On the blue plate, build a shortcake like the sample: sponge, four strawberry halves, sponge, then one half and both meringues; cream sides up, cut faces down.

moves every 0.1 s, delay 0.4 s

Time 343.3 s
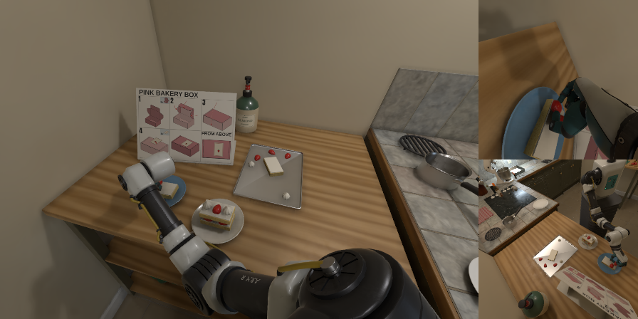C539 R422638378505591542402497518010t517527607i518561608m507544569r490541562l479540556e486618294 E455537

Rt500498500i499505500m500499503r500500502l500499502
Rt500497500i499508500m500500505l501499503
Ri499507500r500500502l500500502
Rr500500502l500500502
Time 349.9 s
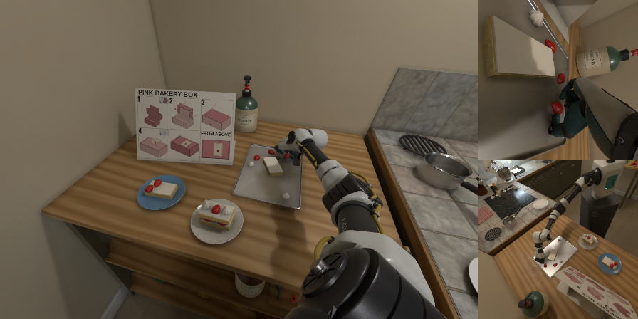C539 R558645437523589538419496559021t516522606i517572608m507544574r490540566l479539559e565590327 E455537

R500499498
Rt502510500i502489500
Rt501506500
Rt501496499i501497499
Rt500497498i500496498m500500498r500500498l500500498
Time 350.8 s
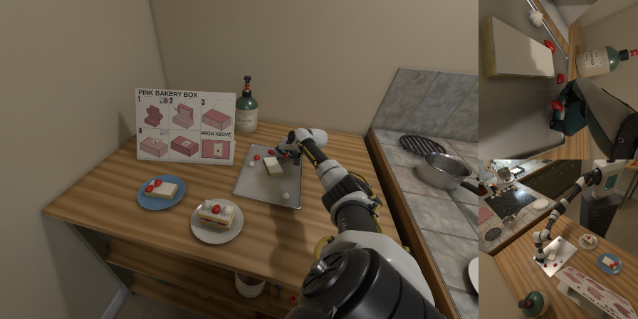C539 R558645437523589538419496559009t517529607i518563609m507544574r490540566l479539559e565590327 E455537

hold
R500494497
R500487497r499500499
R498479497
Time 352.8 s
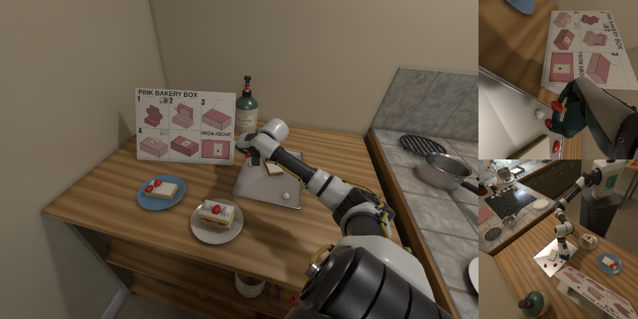C539 R508626413517590541411496546010t518527606i518560608m507544569r490541562l479540556e570595321 E455537

R451494470500495500500
R451495470500495500500
R451495470500495499500
R452495469500494499500
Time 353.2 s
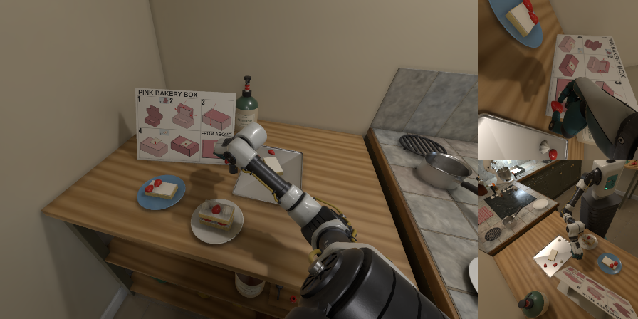C539 R488625403513590542408495539010t518527606i518560608m507544569r490541562l479540556e554609318 E455537

R451495468500494500500
R452495468500494500500
R453495468500495500500
R454496468501495499500
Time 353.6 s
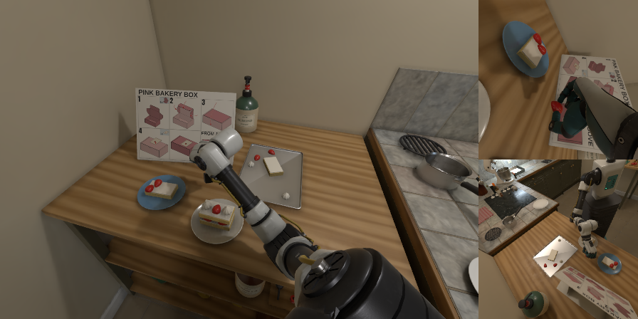C539 R469624391511590543406496533010t518527606i518560608m507544569r490541562l479540556e532620312 E455537

R458496470501495499500
R465496475500495499500
R474497481500496500500
R485498489
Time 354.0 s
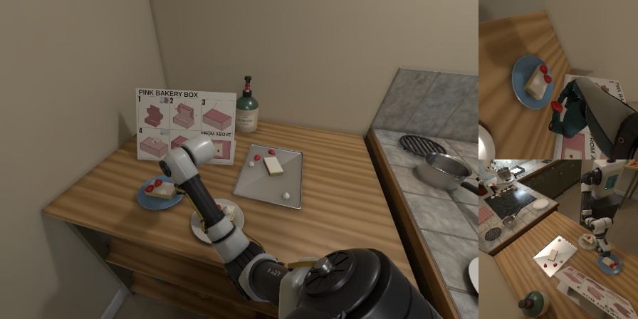C539 R449622379507590544403496525010t518527606i518560608m507544569r490541562l479540556e508624302 E455537

R494498494
hold
hold
hold
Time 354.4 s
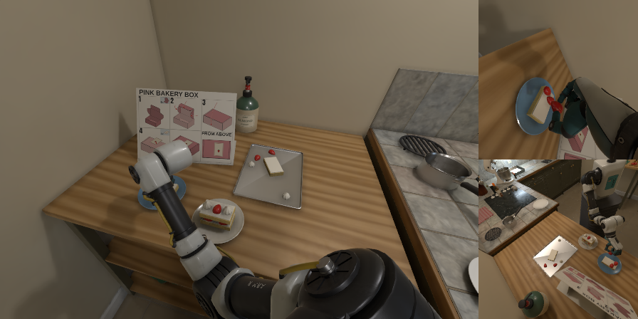C539 R437622370505589544402496519010t518527606i518560608m507544569r490541562l479540556e492623292 E455537

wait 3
R500498499
hold
hold
R499511506
R499522512
R500529514
R500526511
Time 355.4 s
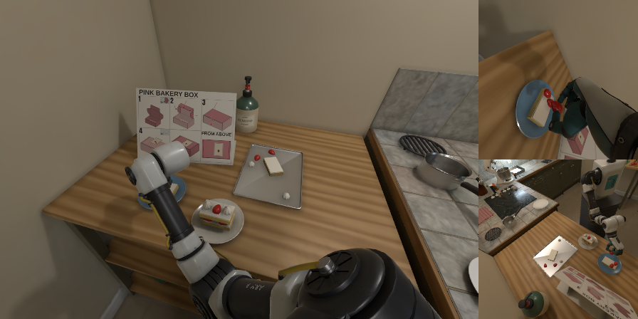C539 R436622369505589544402496519010t518527606i518560608m507544569r490541562l479540556e490622291 E455537

R500522506
R499517501
R499512499
R500509498
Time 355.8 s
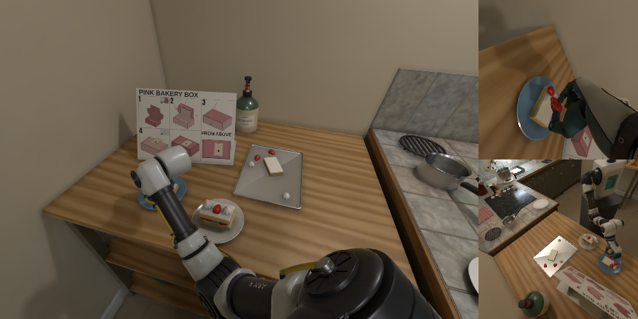C539 R435629374505590544402496519010t518527606i518560608m507544569r490541562l479540556e494623292 E455537

hold
hold
R500498499
hold
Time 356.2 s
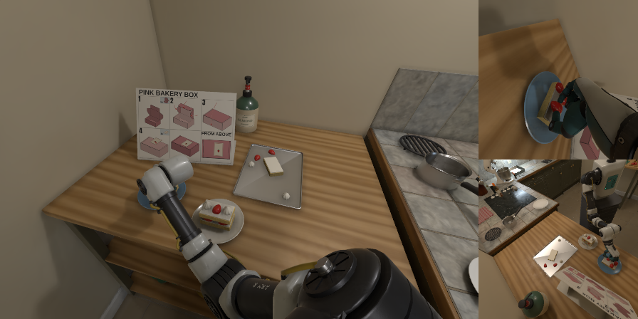C539 R435637375505589544402496519010t518527606i518560608m507544569r490541562l479540556e496625292 E455537

hold
Rt500501500i501498499
Rt499500500i500503500m500500502r500500502l500500501
Rt499498500i499507500m500499504l500500502
Ri499508500m500500505r500500502
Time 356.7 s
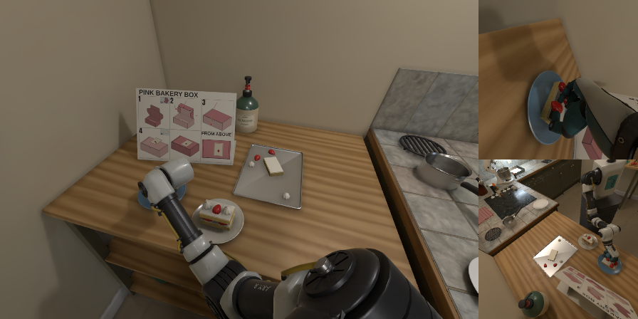C539 R435639375505589544402496519010t518527606i518560608m507544569r490541562l479540556e497625291 E455537

Rt500498500i499506500r500500502l500500502
Rr500500502
hold
Rl500499501
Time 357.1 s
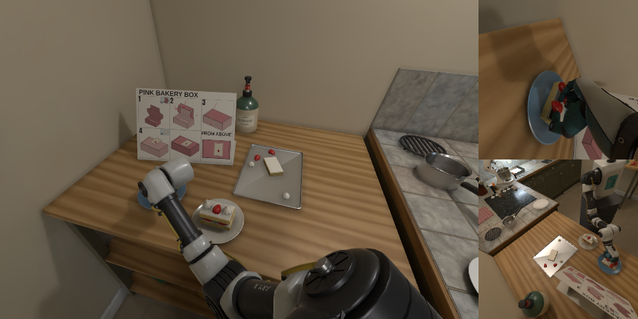C539 R435639375505589544402496519013t517526606i518565608m507543572r490541563l479540557e497625291 E455537

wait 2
R500492499r500500501l501500500
R500486499
R501479499501500501500
R504475500501502502500
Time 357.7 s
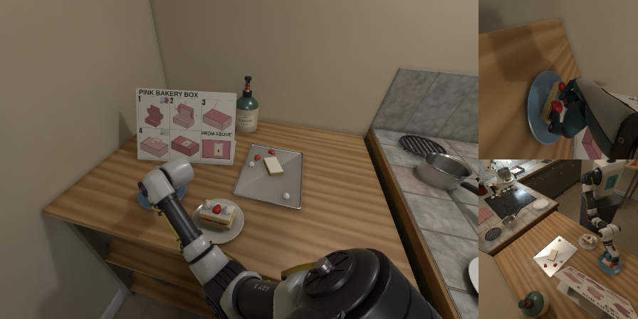C539 R435639375505589544402496519017t517524606i517570608m507544575r490541565l478539560e497625291 E455537

R510469504500505504500
R517464508500509506500
R524464511501513508500
R528467513501516509500
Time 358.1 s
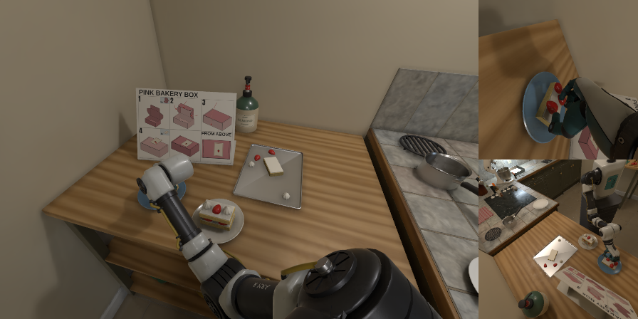C539 R435635375505589545402496519017t517524606i517570608m507544575r490541566l479539560e496625292 E455537

R530471514501517510500
R530474515501517510500
R530478514500516510500
R530480514500516510500
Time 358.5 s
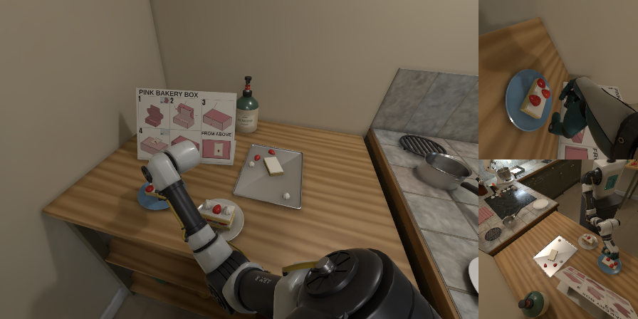C539 R441622379503589545405488530017t517524606i517570608m507544575r490541566l479539560e499624297 E455537

R529482514500516510500
R529484514500517510500
R530485514500517510500
R530487514500517510500
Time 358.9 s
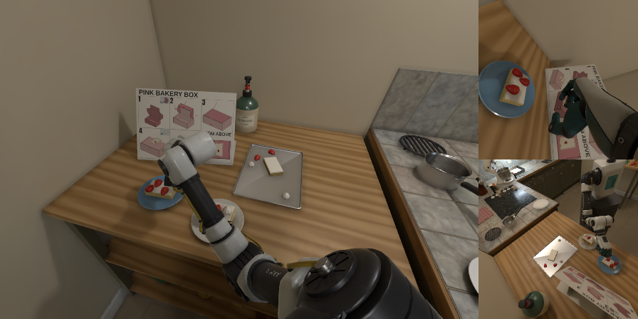C539 R453612385501589545417475551017t517524606i517570608m507544575r490541566l479539560e508624302 E455537

R530488514500517510500
R530490514500517510500
R530492514500517510500
R530493514499517510500
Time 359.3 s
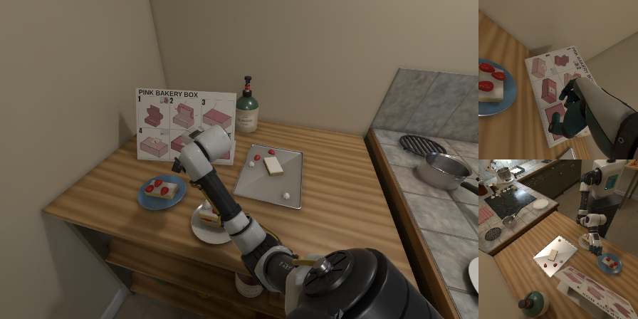C539 R465606391498589545436465568017t517524606i517570608m507544575r490541566l479539560e519623308 E455537

R530494514499516510500
R530495515499517510500
R530497514499517510500
R530499514499517511500
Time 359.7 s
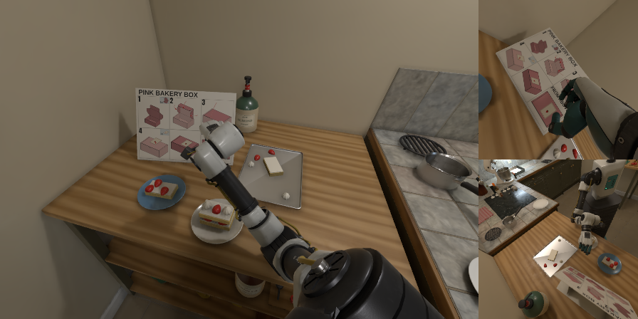C539 R477602397496589545459457581017t517524606i517570608m507544575r490541566l479539560e531621312 E455537

R530500514499516510500
R530502515498517510500
R529503514498517510500
R529504514498517510500
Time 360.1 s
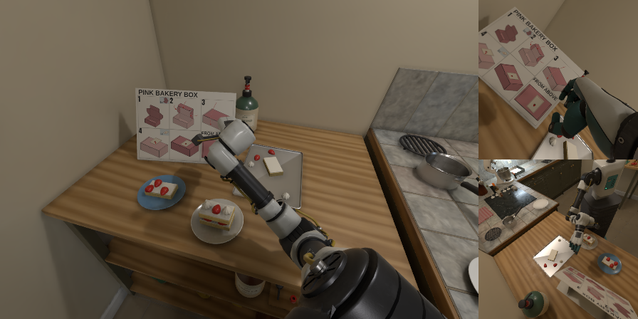C539 R489601404493589544485455588017t517524606i517570608m507544575r490541566l479539560e543616315 E455537

R529506514498517510500
R530508515497517510500
R530510514497516510500
R530511514497516509500
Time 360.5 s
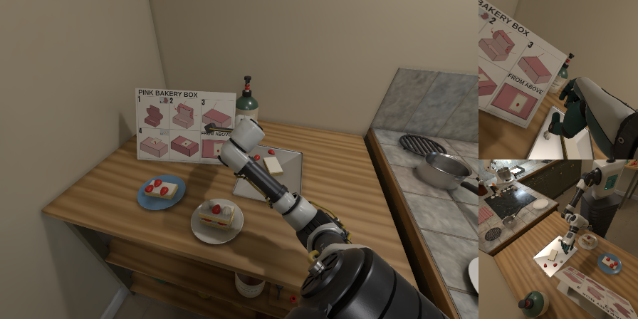C539 R501603410491589544512457590017t517524606i517570608m507544575r490541566l479539560e552611317 E455537

R530513514497517509500
R530515515497517510500
R529517515497517510500
R529519514497517509500
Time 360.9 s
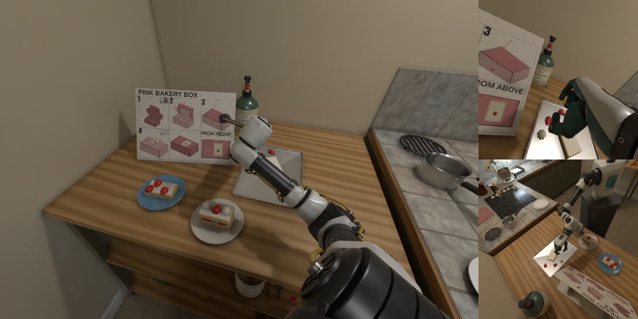C539 R513606416488589543538464585017t517524606i517570608m507544575r490541566l479539560e559606319 E455537

R530522514497517509500
R529523514497516509500
R528524514497516509500
R527524513496515508500
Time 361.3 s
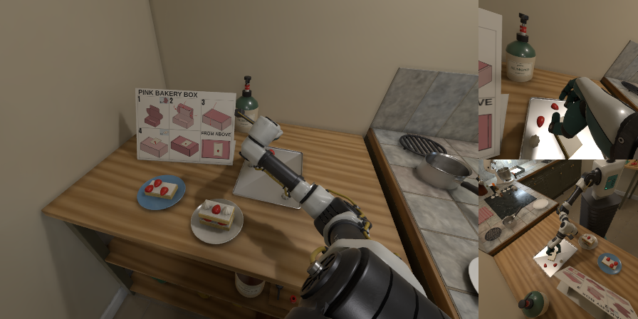C539 R525613423485589542561475575017t517524606i517570608m507544575r490541566l479539560e561603320 E455537

R522522510497512507500
R516516507498509505500
R509509503499506503500
R504502500
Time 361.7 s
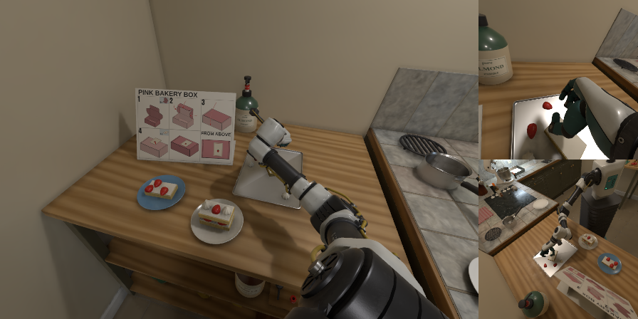C539 R537623429483589542579487560017t517524606i517570608m507544575r490541566l479539560e559603322 E455537

hold
hold
hold
R500498499
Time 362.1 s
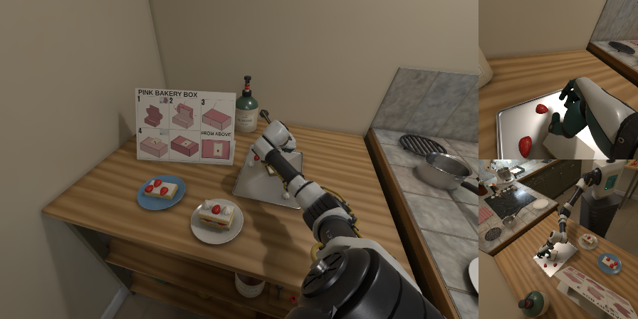C539 R544631432482590541587496549017t517524606i517570608m507544575r490541566l479539560e555603323 E455537

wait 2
R495505509500498500500t500497500i500502500
R491513520500495500500
R489519524500495501500
R491520522500496500500
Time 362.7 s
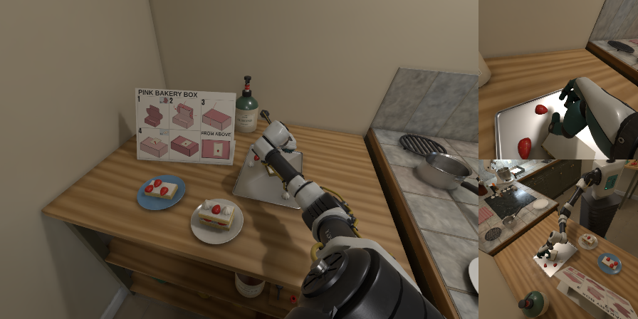C539 R544631433482590541588496548017t517524606i517570608m507544575r490541566l479539560e554603323 E455537

R494519513501498500500
R497517504
R500513499
R500510498
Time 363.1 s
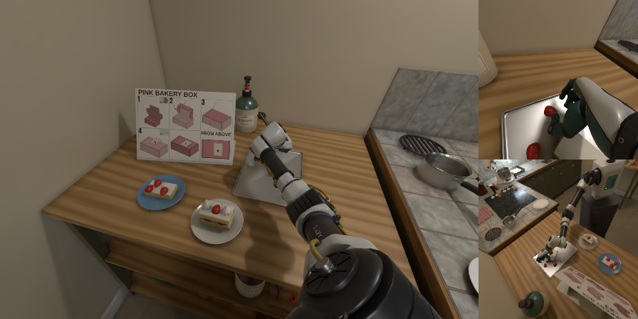C539 R541637440479590539585497553021t517522606i517572608m507544575r490541566l479539560e545603327 E455537

hold
R500500498
hold
Rt499500501
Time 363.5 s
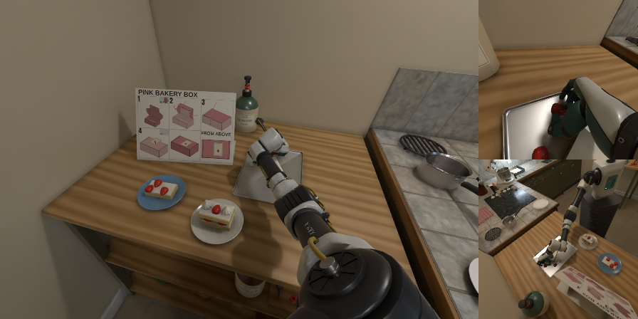C539 R540645443479589539584496554021t517521606i517572608m507544575r490541566l479539560e537602329 E455537

hold
Rt500511501i501488500
Rt500512500
Ri501492500
Rt500505500
Rt499496499i501496498m500500499r500500499l500500499
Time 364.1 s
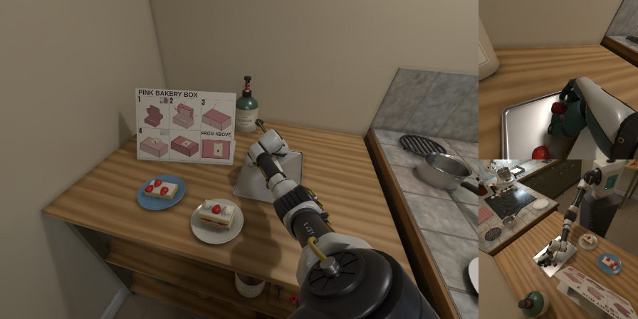C539 R540645443479589540584496554020t517522606i517571608m507544575r490541566l479539560e537602329 E455537

Rt500496499i501495498m500500497r500500497l500500498
Rt500498499i501494498l500500497
Rt499500500m500500497r500500497
R500498498t499501500m500500498
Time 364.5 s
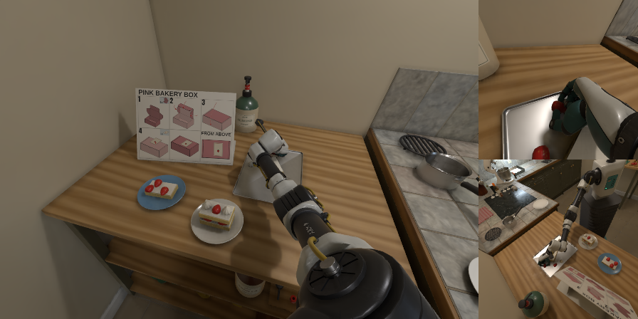C539 R540645443479589540584496554009t518530607i518564609m507544575r490541566l479539560e537602329 E455537

Rt499501500m500500498
Rl500501499
Rr500501499
hold
hold
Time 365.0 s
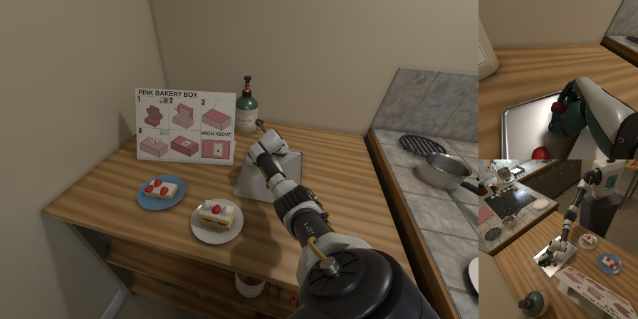C539 R540645443479589539584496554011t518527606i518561608m507544570r490540562l478539557e537602329 E455537

R500493498
R499487498
R499478497500498500500
R498474495500496500500
R495473492500492500500
R490476488500487500500
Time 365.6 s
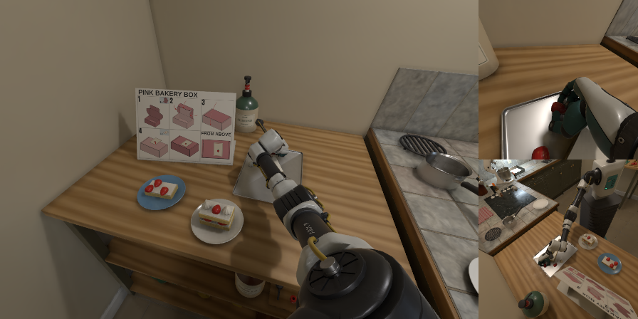C539 R540645443479589539584497554010t518527606i518561608m507544570r490541562l478540556e537602329 E455537

R486481485500483500500
R484486483500481500500
R482490483500480500500
R481492483500479500500
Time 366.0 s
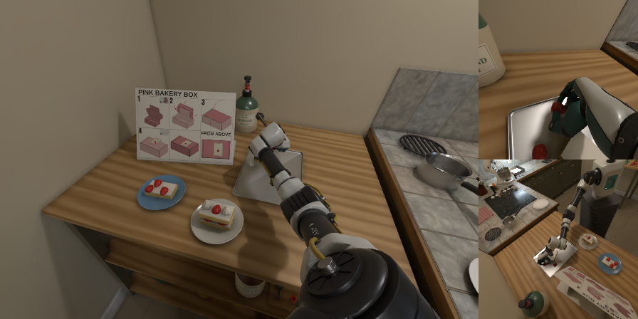C539 R539637442477589538581496558010t517527606i518560608m507544569r490541561l478540556e543602328 E455537

R480492483500479500500
R480493483500479500500
R480494483500480501500
R479494483500480501500
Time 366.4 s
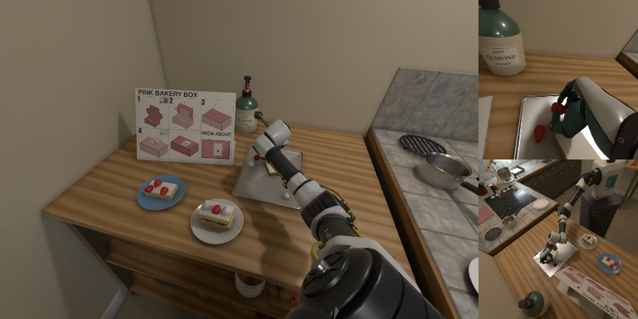C539 R533631436469590531565496576010t517527606i518560608m507544569r490541561l478540556e555602324 E455537

R477494483500480500500
R476495484500480500500
R476495484500480500500
R476495484500480501500
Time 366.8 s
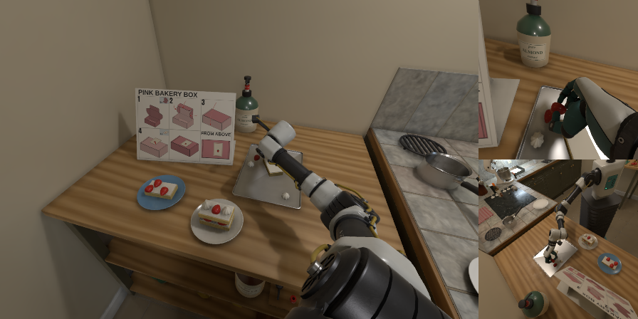C539 R525629429461590521540496591010t517527606i518560608m507544569r490541561l478540556e566598321 E455537

R475496484500480500500
R474496484500480500500
R472495484500480500500
R472495484500480500500
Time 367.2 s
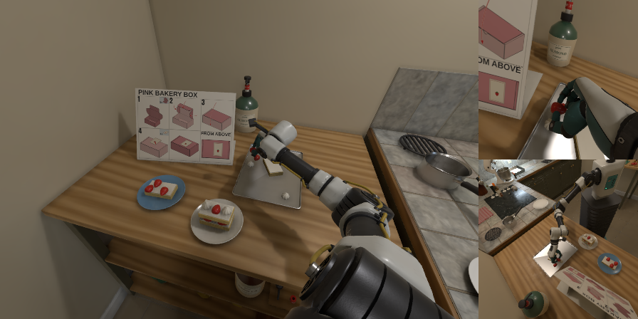C539 R515628423457590510514496599010t517527606i518560608m507544569r490541561l478540556e570595321 E455537

R471496484500480500500
R470497484500480500500
R469496484500480500500
R468496484500480500500
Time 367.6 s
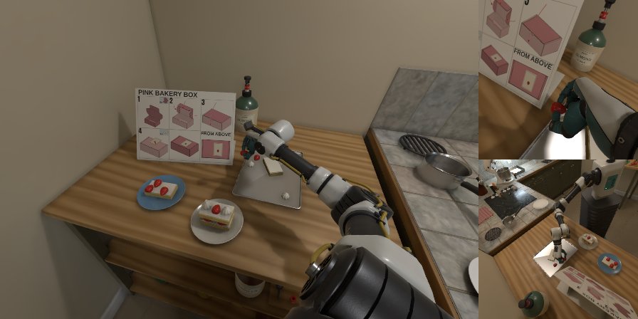C539 R505627416456590498486495599010t517527606i518560608m507544569r490541561l478540556e569594322 E455537

R467496484499480500500
R466496484499480500500
R465496484500480500500
R463497483500480500500
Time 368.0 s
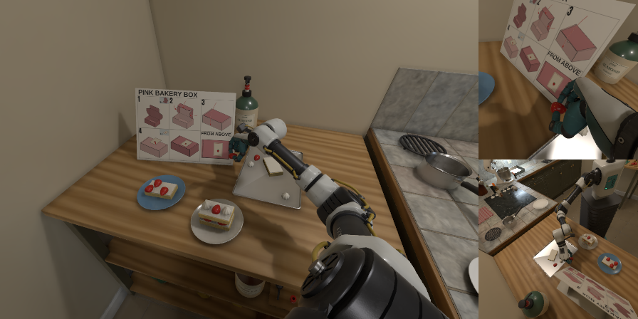C539 R493626410458590486459495591010t517527606i518560608m507544569r490541561l478540556e561598324 E455537

R462497483500480500500t500502499
R461496484500480500500
R459496484500481500500
R457496484500481500500i500496499
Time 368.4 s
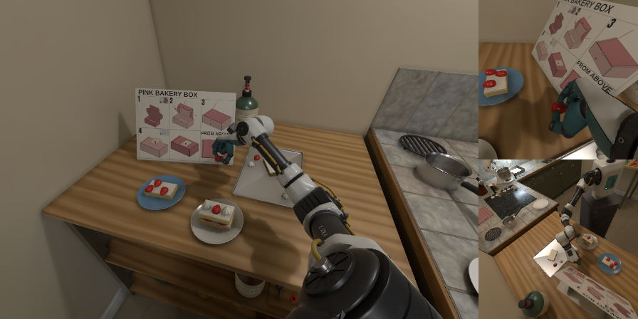C539 R479626403464590474436496576010t517527606i518560608m507544569r490541561l478540556e547602327 E455537

R457497484500481500500
R459497485500482500500
R464497487500485500500
R472497490501489500500
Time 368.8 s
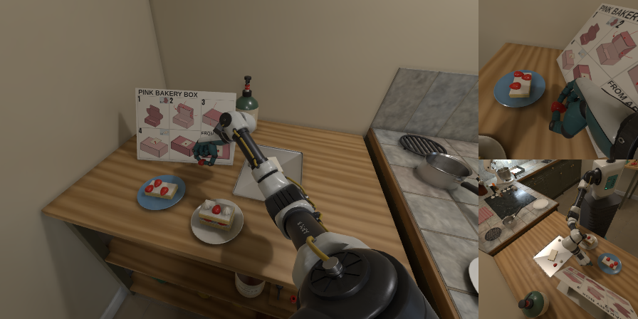C539 R464625397472589465417496556010t517528606i518560608m507544569r490541561l478540556e529602330 E455537

R484497493501494500500
hold
R499498498
R500498499500500500500
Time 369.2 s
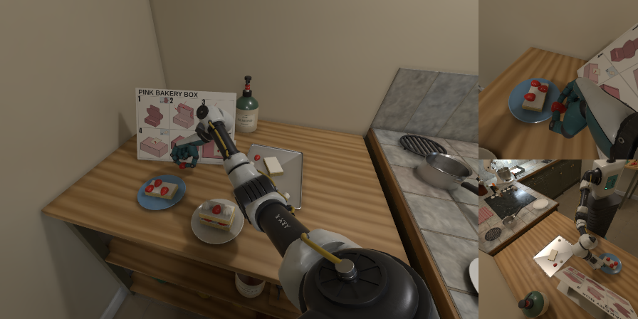C539 R448625391481589459406496534009t517528606i518560609m507544569r490541561l478540556e510595332 E455537

hold
hold
hold
R496504490
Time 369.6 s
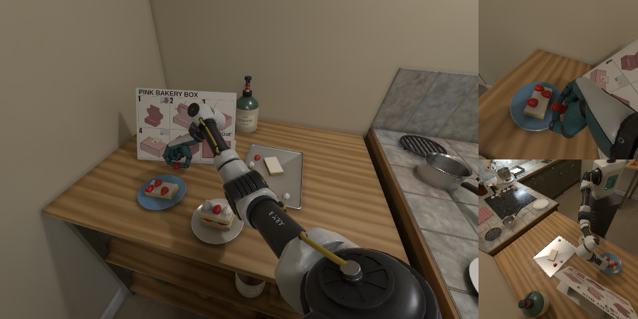C539 R444625390484589458404496529009t517528606i518560609m507544569r490541561l478540556e505593332 E455537

R492511481501500501500
R490515474
R492515474500500500500
R495515480499500499500
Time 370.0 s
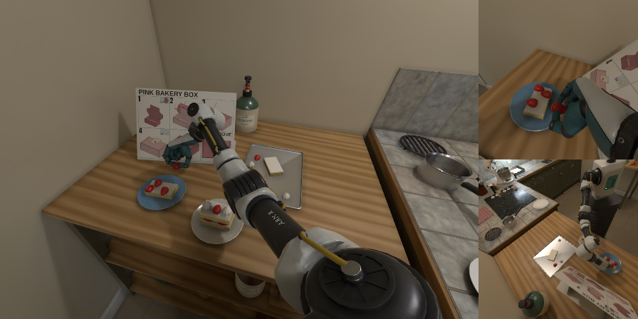C539 R444625390484589458404496528009t517528606i518560609m507544569r490541561l478540556e505592332 E455537

R497516488
R499515495
R500513498
R500509498
